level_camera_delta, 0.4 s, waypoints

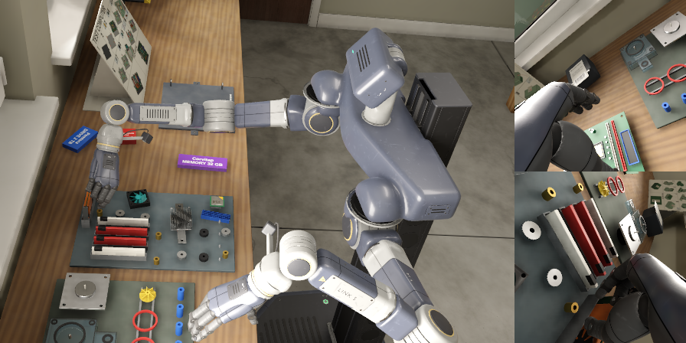R -288 1225 1223, -36 93 -11, 30 0 -95, 15, tips 15 26 124, 15 68 125, 6 44 74, -10 40 66, -21 39 60. L 53 1047 735, 0 100 0, 98 0 17, 96, tips 15 12 123, 21 -106 124, 4 -106 125, -13 -107 122, -28 -104 102. Base. Camera 1293, 7 66 75, 99 -11 0

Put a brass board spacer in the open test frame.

R500545500499500500501t500500500i499500500m500500500r500500500l500500500 L500500500 B500500500
